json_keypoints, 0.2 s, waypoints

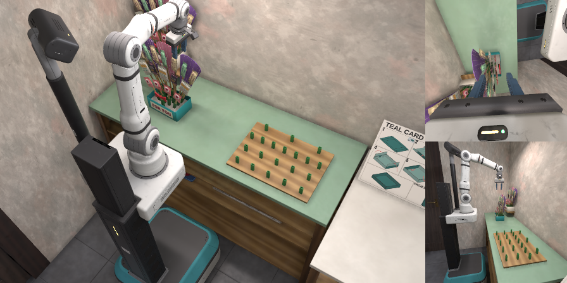R 454 89 464, 1 13 -99, -100 8 0, 46. Base. Camera -595 -819 1566, 50 37 -78, 54 -84 -5
{"arm": {"points": [452.9, 73.7, 583.1, 487.4, 86.2, 464.2, 421.4, 91.4, 464.0]}, "base": [0.0, 0.0, 0.000]}

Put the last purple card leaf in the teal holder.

{"arm": {"points": [419.5, 86.1, 605.7, 470.2, 87.1, 485.6, 368.8, 95.1, 485.9]}}
